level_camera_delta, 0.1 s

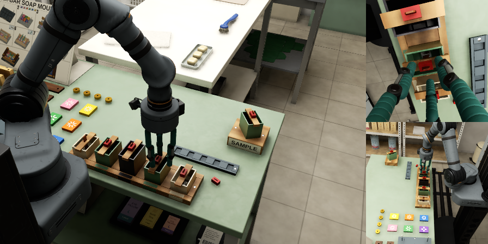R -45 758 756, 0 100 0, -12 0 99, 41. Base. Camera 847, 2 63 77, 100 -3 0

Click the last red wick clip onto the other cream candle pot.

R501489500 B500500500
